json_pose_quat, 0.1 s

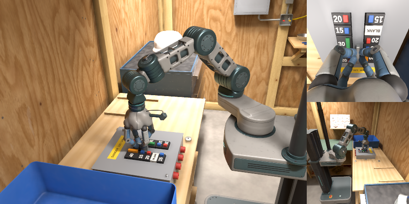R 492 193 104, 1 -1 -100, 70 71 1, 12, tips 0 -15 156, 16 0 156, 0 16 156, -15 0 157. Base. Camera 202 931 704, 26 -84 -47, -96 -26 -6
{"arm": {"position": [0.492, 0.193, 0.104], "rotation": [0.008, 0.381, 0.925, 0.000], "gripper": 0.012, "thumb": [0.000, -0.015, 0.156], "index": [0.016, 0.000, 0.156], "middle": [0.000, 0.016, 0.156], "ring": [-0.015, 0.000, 0.157]}, "base": [0.000, 0.000, 0.000]}

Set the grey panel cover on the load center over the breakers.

{"arm": {"position": [0.492, 0.192, 0.101], "rotation": [0.008, 0.380, 0.925, 0.001], "gripper": 0.000, "thumb": [0.000, 0.015, 0.135], "index": [-0.026, 0.000, 0.119], "middle": [0.000, -0.026, 0.121], "ring": [0.027, 0.000, 0.120]}}
